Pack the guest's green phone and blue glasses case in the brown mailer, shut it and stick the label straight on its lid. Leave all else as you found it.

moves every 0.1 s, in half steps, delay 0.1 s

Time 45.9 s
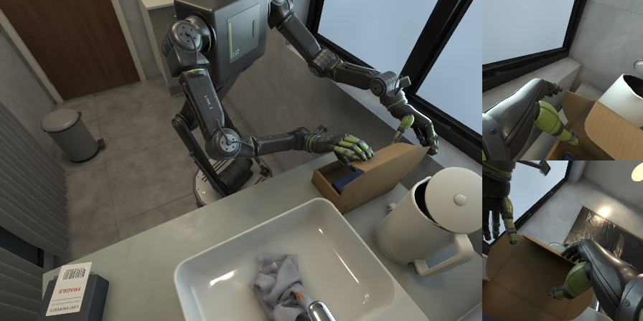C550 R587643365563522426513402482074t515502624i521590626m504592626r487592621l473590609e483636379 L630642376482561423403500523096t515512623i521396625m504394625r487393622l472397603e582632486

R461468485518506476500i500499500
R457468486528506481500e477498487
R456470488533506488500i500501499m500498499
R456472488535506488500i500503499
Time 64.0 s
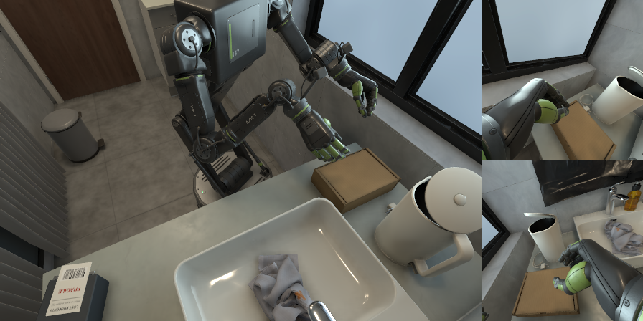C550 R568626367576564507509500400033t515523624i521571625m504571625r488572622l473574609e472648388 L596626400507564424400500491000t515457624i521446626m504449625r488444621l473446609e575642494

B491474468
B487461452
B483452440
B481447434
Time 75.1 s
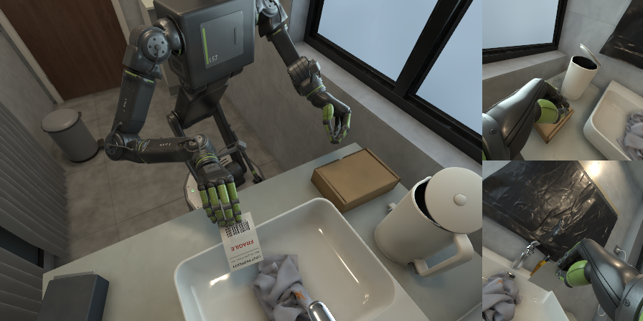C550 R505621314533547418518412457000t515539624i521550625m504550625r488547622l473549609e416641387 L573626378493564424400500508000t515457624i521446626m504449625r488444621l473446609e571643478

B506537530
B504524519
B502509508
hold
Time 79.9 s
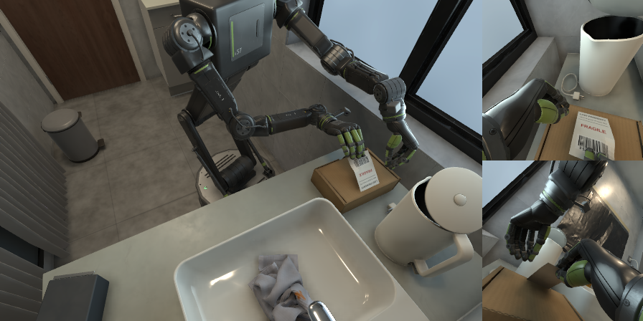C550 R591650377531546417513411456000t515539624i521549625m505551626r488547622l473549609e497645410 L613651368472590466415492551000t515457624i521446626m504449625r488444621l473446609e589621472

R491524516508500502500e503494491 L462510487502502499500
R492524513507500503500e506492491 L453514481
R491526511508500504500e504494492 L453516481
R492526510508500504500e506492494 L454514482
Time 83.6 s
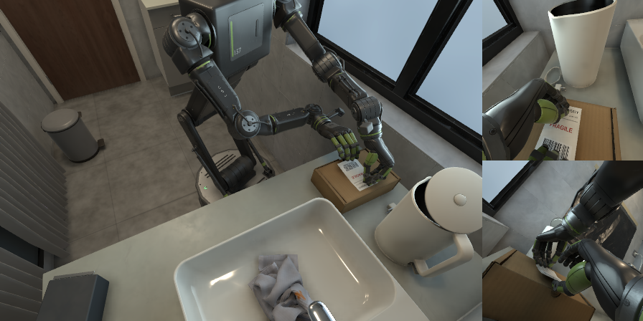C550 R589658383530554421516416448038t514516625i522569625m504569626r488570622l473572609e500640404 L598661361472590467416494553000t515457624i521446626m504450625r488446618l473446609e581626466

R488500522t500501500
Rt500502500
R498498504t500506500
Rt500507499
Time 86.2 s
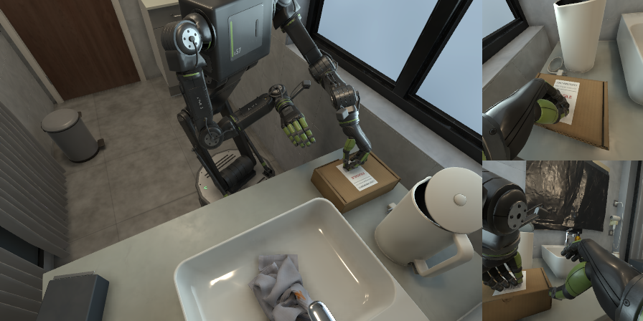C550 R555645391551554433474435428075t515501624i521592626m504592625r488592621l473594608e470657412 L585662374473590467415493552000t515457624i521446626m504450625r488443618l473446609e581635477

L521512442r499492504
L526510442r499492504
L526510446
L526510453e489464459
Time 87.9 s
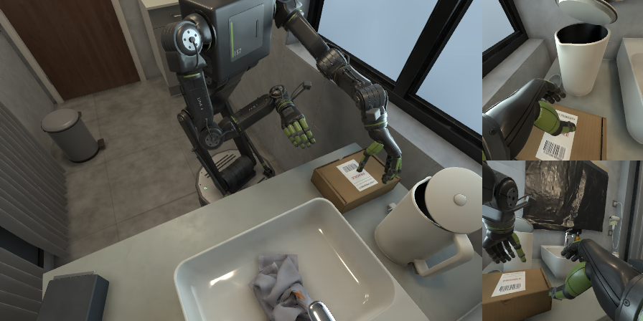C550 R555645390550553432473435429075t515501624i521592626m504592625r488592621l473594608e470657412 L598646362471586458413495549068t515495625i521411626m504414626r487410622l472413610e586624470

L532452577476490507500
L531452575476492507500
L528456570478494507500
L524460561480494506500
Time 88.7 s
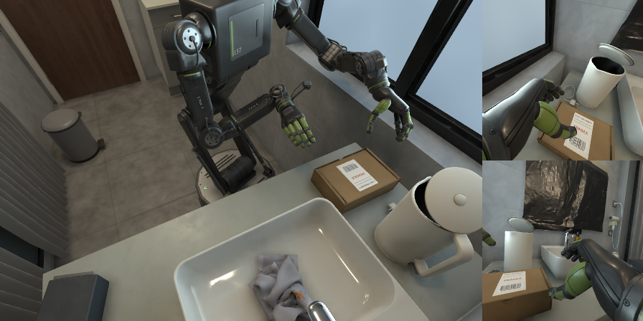C550 R555645390550554432473435429075t515501624i521592626m504592625r488592621l473594608e470657412 L608632384471571436409500541074t515498624i521409626m504409626r487408622l472407608e594631495

hold
L498498501
hold
hold
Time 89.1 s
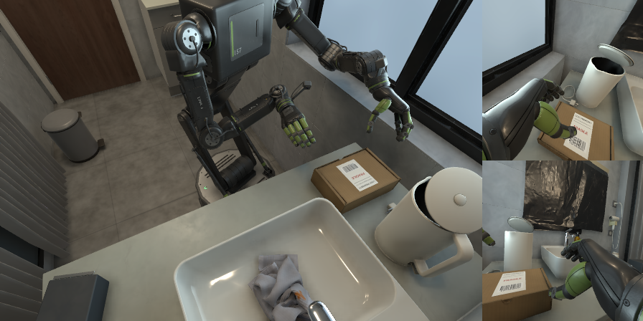C550 R555645390550553432473435429075t515501624i521592626m504592625r488592621l473594608e470657412 L608632384471571436409500541074t515498624i521409626m504409626r487408622l472407608e594631495

hold
hold
hold
hold
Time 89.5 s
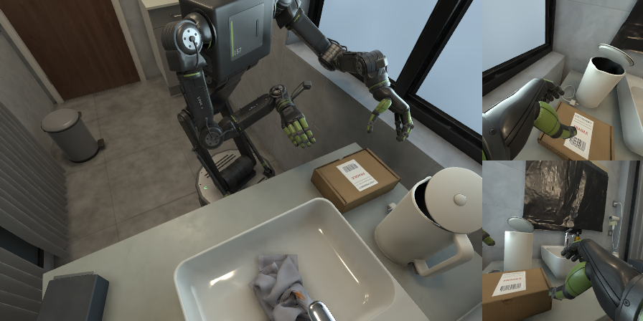C550 R555645390550554432473435429075t515501624i521592626m504592625r488592621l473594608e470657412 L608632384471571436409500541074t515498624i521409626m504409626r487408622l472407608e594631495

done
